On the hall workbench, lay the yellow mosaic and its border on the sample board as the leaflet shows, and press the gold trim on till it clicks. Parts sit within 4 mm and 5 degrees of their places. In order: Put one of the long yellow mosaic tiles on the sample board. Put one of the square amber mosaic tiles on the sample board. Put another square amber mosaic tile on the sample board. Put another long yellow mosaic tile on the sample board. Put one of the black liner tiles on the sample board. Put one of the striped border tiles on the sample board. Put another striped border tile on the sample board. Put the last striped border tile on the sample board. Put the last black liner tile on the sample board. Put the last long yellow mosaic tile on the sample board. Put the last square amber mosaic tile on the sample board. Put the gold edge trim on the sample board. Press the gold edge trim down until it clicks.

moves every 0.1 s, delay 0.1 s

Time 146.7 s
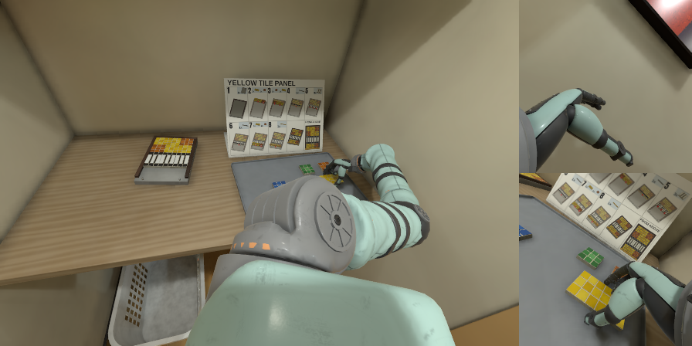C542 R582638404474596492471500596039t512504605i513574606m505537562e581586318 L412605180436483575571525566081t513510603i518411604m503411605e524615142 E422541

Rt500503500i500498500
Rt500508500i500495500m500500498
Rt500513499i501489499m500500497
Rt500514498i501488498
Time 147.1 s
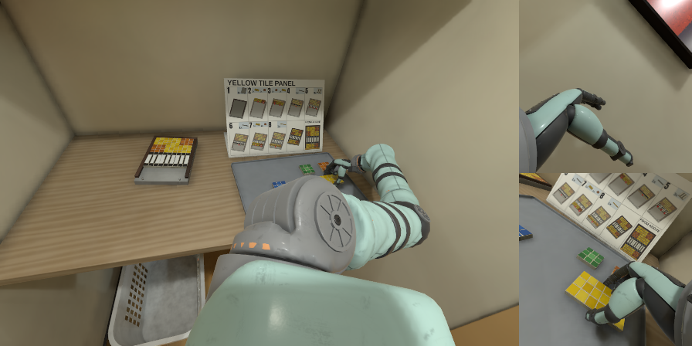C542 R582638404474596492471500596031t513509605i513569606m505537561e581586318 L412605180436483575571525566081t513510603i518411604m503411605e524615143 E422541

R499495500t500515498i501487498m500500497
R498487500t500516498i501486498
R487481499t501515498m500500497
R467479497500501500500
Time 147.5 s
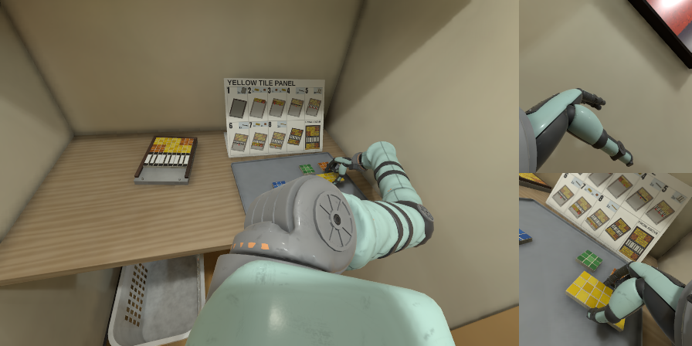C543 R581635404474596492471500596029t512511605i513568605m505537558e581585317 L411604180436483575570525566081t513510603i518411604m503411605e524615142 E422541

R453482496500502500500m500500498e503505486
R447486496500502500500m500500498e498512489
R446488497500502501500
R446489497500502501500m500500498
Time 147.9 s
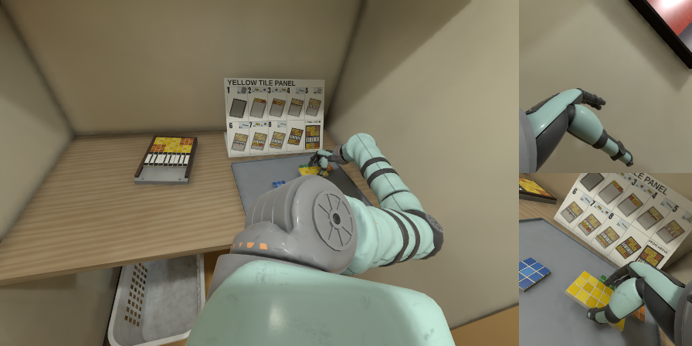C542 R561628403474596493474500597029t513511605i513568605m505537555e583586312 L412604180436483575570525566081t513510603i518411604m503411605e524615143 E422541

R447490496500502501500e494510503
R447490496500502501500e490515507
R446491496e491508512
R446494496499502500500e490506516
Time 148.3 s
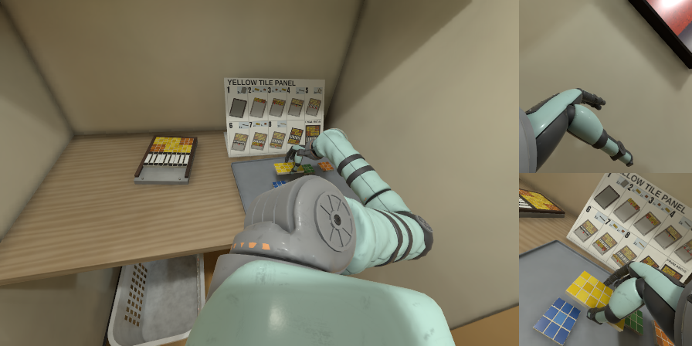C542 R541624402473596494477500597029t513511605i513568605m505537553e581589313 L412604180436483575570525566081t513510603i518411604m503411605e524615142 E422541

R445497496
R446498496500502501500
R446498497500502501500
R446498496500502500500
